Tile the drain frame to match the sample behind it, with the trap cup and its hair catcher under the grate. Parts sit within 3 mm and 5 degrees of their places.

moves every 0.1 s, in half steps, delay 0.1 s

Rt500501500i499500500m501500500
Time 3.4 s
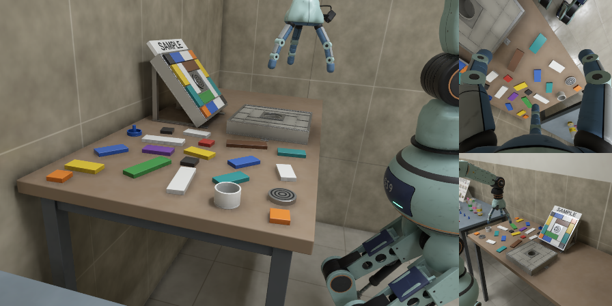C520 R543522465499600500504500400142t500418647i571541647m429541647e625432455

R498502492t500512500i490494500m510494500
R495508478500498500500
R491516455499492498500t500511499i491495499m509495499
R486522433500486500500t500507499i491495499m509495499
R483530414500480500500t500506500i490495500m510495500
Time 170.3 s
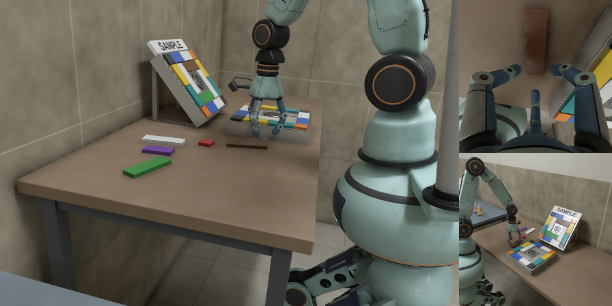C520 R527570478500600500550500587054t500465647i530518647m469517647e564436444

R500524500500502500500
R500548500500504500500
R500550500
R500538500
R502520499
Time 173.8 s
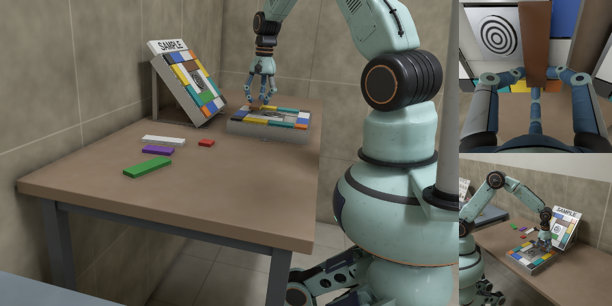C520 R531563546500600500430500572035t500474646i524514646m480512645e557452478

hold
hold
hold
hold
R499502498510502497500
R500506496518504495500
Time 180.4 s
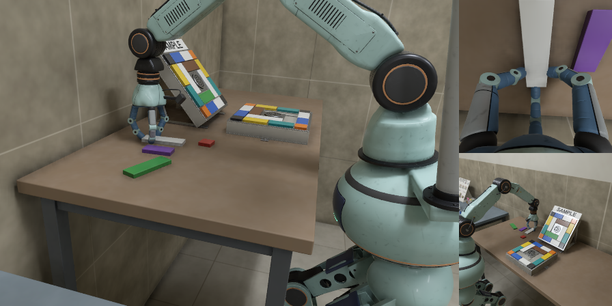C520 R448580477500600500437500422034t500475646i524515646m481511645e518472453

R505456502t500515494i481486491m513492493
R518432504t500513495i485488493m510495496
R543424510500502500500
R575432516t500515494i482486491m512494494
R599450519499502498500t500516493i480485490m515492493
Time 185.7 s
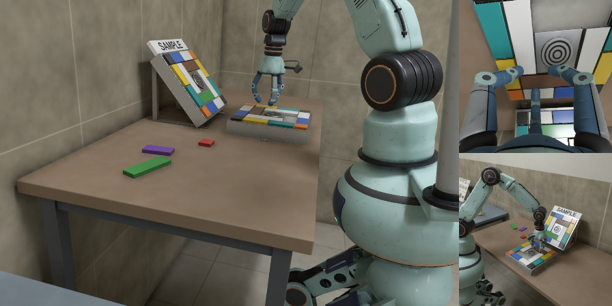C520 R536561537500600500422500437047t500469647i527516647m473516646e560447473

R433496408500538500500
R432500407500544500500
R432500407498548501500
R432500407498550501500
R430500406498552501500
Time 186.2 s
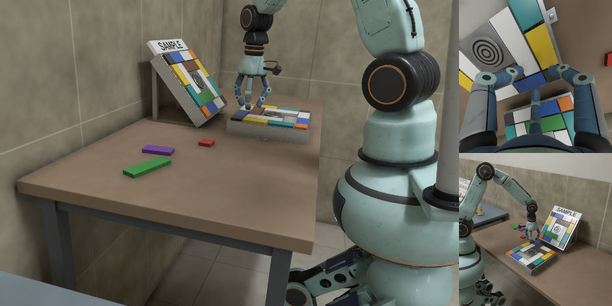C520 R518560512500600501404501472047t500469647i527516647m473516646e557442459

R430500406498554501500
R430500407498556501500
R430500406498558501500
R430500407498556501500
R430502407498556501500
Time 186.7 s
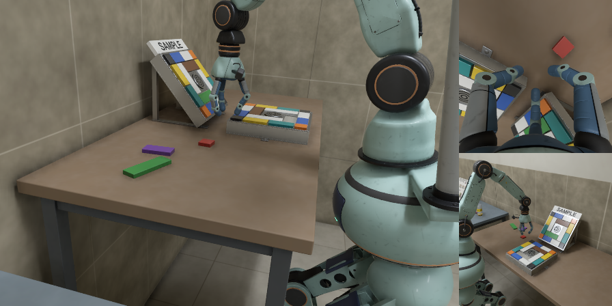C520 R497560483501600501404500529047t500469647i527516647m473516646e553441448

R430502407499554503500
R428500407499554503500
R430500407498552501500
R430502407498550501500
R429504408498546501500
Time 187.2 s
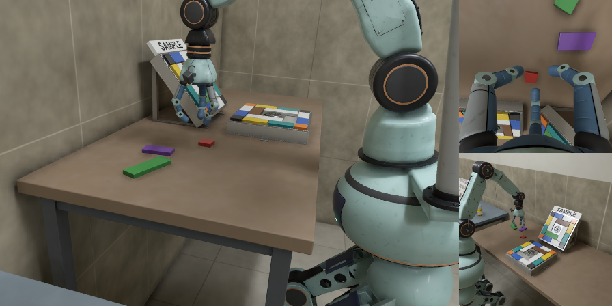C520 R478560458500600501430500572047t500469647i527516647m473516646e545444441

R429508408498542501500
R437518415498538501500
R448532430499530503500
R465538453499520503500
R483536480498510501500
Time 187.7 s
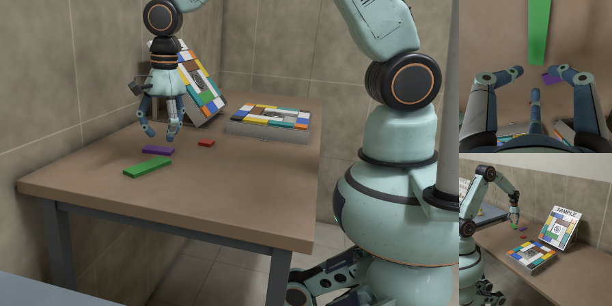C520 R464565438500600500454500589047t500469647i527516647m473516646e535450436

R493526495498504501500
hold
R500502500
hold
hold
R500526500500502500500t500496500i503501500m496502500
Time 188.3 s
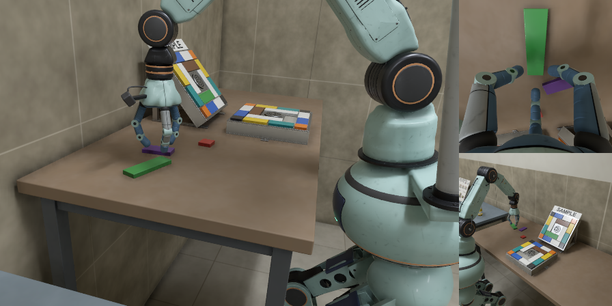C520 R462569436500600500457500590047t500469647i527516647m473516646e531453435

R503550501
R503552501500502500500
R500538500i501501500
R500520500
R500506500
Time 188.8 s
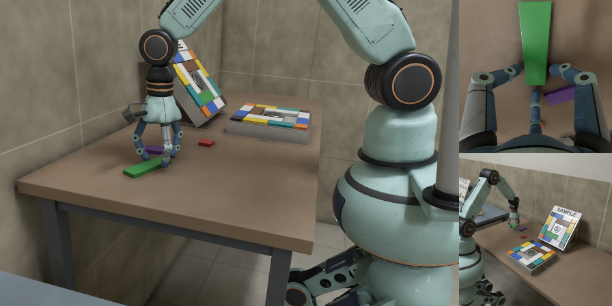C520 R463579436500600500459500591054t500465647i530517647m470518646e526458435

hold
hold
Rt500512500i490495500m510494500
hold
Rt500512500i490494500m510494500
Rt500498500i501500500m510494500
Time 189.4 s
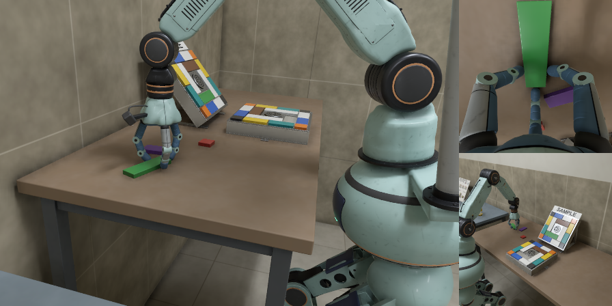C520 R463580436499600500459500591041t500472647i525515647m475514646e526458435

Rt500505498i494496498m503498499
Rt500512495i486491494m511494494
Rt500520492i477487489m516491490
Rt500520492i476486488m518490490
R502494499i477485488
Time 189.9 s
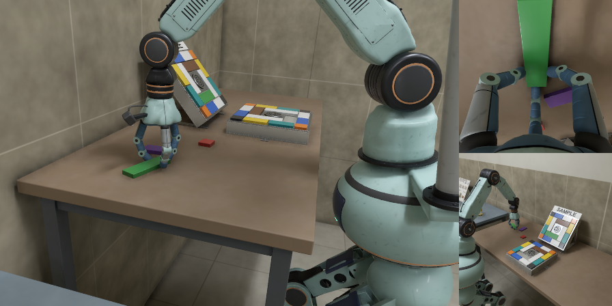C520 R462580436500600500459500591035t500475646i524515646m481511645e526458435

R503480501t500518492
R505458504t500515494i482485491m514492493
R513434512502498499500t500512495i485487493m510494495
R530426528500494500500t500513495i484486492m511494495
R553432551500494500500t500515493i481485490m514492493
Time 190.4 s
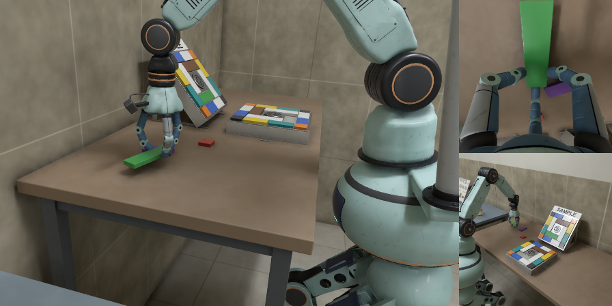C520 R465569438500600500457500590035t500475647i524515646m481511645e534451436

R572450571500494500500t500517493i479484489m516491492
R580474578499492498500t500518492i478483488m517491491
R586490582499490498500
R586496582501490497500m516491492
R587498583502490499500
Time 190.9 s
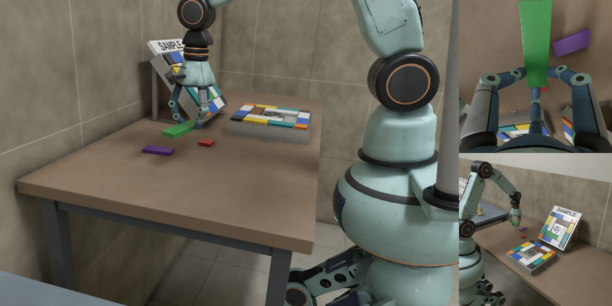C520 R485560458500600500450500587034t500475646i524515646m481511645e551441441

R587500583502490499500
R587500583499490498500
R586500582499490498500
R586500582502490499500i479482488
R587500583502490499500
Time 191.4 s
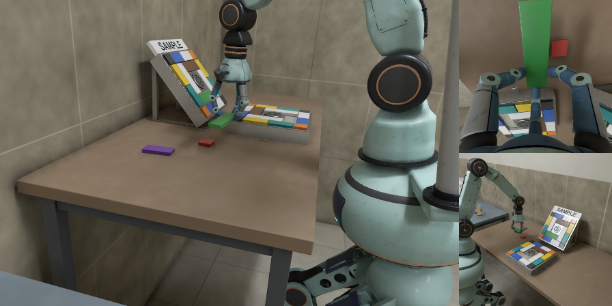C520 R509560481499600499442500582034t500475646i524515646m481511645e561437445

R587502583502490499500
R586500584502490499500
R586500584501492497500
R587500583501492497500
R587502583501492497500
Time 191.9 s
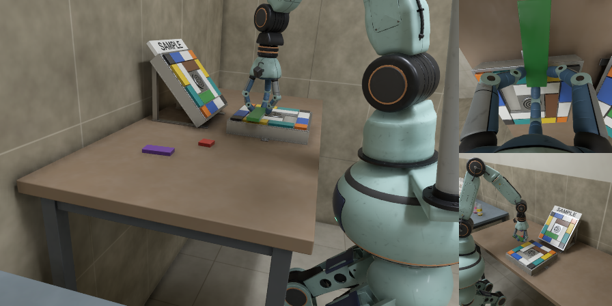C520 R530560502499600499436500577034t500475646i524514646m482511645e564437449

R588502585502492499500
R580504578502492499500t501518492i479482488m514492493
R571506569
R554512553501496497500
R533516535
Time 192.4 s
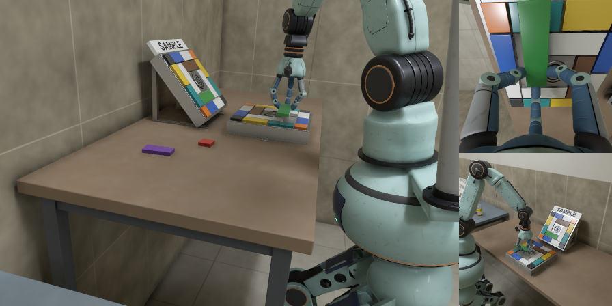C520 R552561523499600500431500572034t500475646i524514646m482511645e567439460

R516514519
R506506508
hold
hold
Rt501518492m513492494
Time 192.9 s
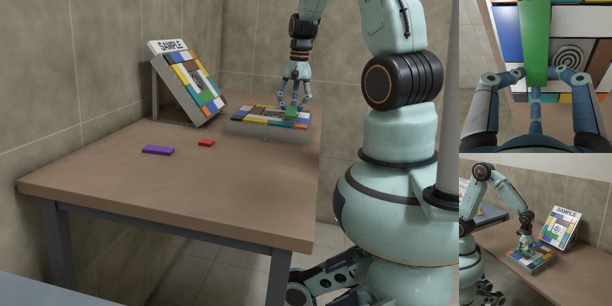C520 R557563528500600500430500571034t500475646i524514646m482511645e568441465

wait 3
R502502499503504501500
R502508499506506499500
R502514499t501518492m512492495
R502518499
R500512500
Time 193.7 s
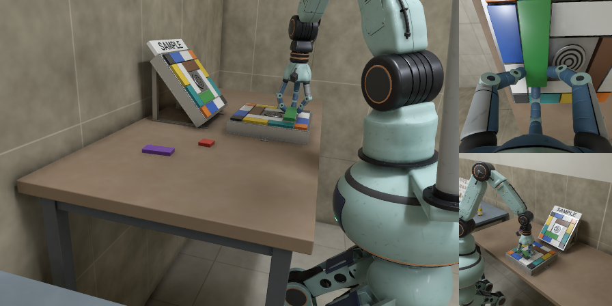C520 R557565528501600503432498573034t500475646i524514646m481511645e567442466

R500504500
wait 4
Rt501518492m511493495
R499498503t501518492
Rt501518492
R500500500t501518492
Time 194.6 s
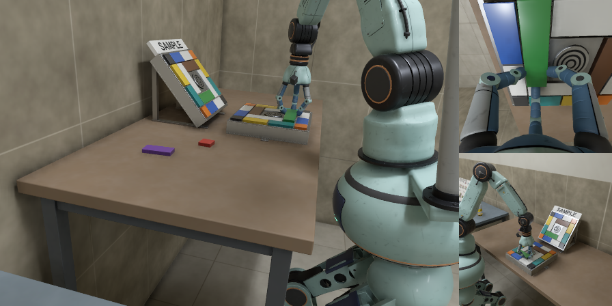C520 R557566528501600503432498573034t500475646i524514646m481511645e567442466

Rt501518492
Rt501518492
Rt501518492
R500500500t501510497i489490495m505496498
Rt500499500i499500500m501500500
Rt500498500i502501500m498501500
Rt500496500i503502500m497502500
Ri503501500m496502500
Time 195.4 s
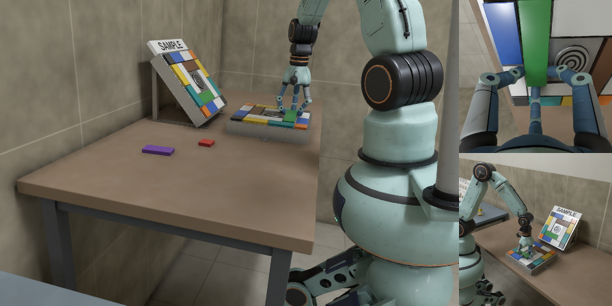C520 R557567528501600503432498573037t500472647i526515647m481512646e567442466

Rm496502500
Ri499499500m496502501
Ri499499500
R500494500498500501500m497502501
R500482500496500500500
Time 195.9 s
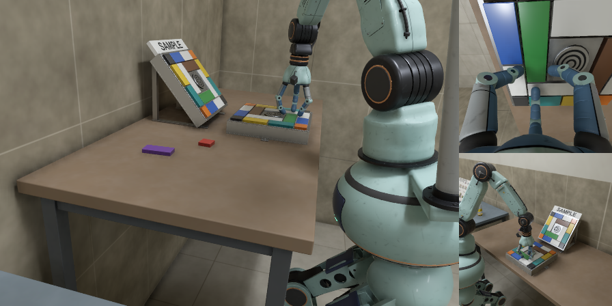C520 R557566528501600503432499573044t500470647i527516647m475515646e567442466

R490468503494506501500
R473456505496514502500
R449456506500526500500
R426464509500540500500
R435478509500538500500
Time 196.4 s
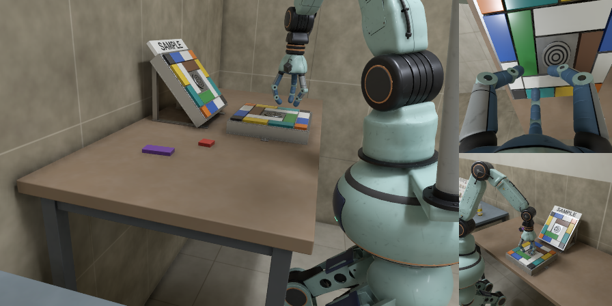C520 R549557529500600500444500583045t500470647i527515647m474516647e566441462

R467490506
hold
hold
hold
hold
